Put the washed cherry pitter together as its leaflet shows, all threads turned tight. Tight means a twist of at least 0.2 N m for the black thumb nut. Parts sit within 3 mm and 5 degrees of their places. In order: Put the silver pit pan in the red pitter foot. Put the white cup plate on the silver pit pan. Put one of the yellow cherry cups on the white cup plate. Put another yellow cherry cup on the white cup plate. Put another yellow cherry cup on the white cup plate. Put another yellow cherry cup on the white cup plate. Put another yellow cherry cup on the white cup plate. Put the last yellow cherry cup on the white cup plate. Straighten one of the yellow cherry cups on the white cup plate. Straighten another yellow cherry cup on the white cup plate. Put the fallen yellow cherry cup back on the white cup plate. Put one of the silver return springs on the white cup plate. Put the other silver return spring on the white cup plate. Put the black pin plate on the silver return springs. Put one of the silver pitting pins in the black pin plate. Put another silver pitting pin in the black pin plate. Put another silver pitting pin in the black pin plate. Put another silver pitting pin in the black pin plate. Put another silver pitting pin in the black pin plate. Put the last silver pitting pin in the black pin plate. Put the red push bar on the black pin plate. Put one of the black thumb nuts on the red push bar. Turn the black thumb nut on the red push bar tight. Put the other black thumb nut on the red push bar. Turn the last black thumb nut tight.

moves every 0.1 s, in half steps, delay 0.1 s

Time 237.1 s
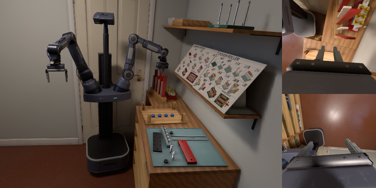C522 R356608557500600500405500470110e354537634 L559617665496599515598500522029e491533681

L498548372494518500500
L498546372494518500500
L499546374494518500500
L499546374494518500500
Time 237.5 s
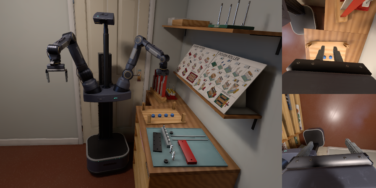C522 R357608557500600500405500470110e354537634 L558626641498599512599501510029e504537683

L499546374494518500500e613558478
L496546373494520500500
L498546372494520500500
L497544375494518500500
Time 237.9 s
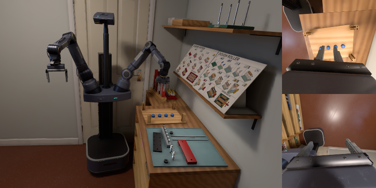C522 R357608557500600500405500470110e354537634 L557637611499600508600502494029e532552675

L496546373494518500500e566572413
L499546376496518499500e552574407
L499546374496520499500e538576399
L499544374493520498500e523576398
